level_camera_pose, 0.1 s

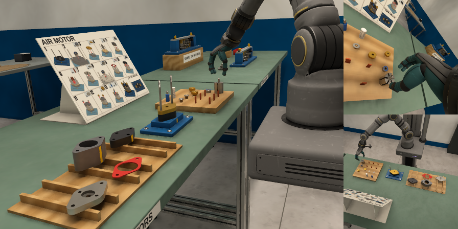R 163 212 1209, 0 100 0, -59 0 81, 46, tips 13 10 104, 18 68 105, 3 69 105. Base. Camera 306, -2 29 96, 100 5 0
R541553552500600500441500581046t500500500i500500500m500500500 B500500500

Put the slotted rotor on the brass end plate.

R541558552500600500441500581046
